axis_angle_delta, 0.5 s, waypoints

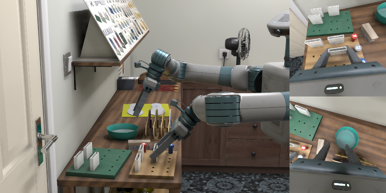R 634 -283 948, 42 -7 -91, -16 -99 0, 64. L 609 -2 853, 66 -20 -73, -29 -96 0, 68. Base. Camera 931 1588 1446, -17 -96 -22, -98 18 -1

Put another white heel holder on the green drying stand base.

right position: 0.0 0.0 0.0; rotation: -0.57 -0.60 0.56 0.1
left position: 1.6 -0.4 4.8; rotation: 0.52 0.34 -0.78 0.4; gripper: 5.8
base: 0.0 0.0 0.0
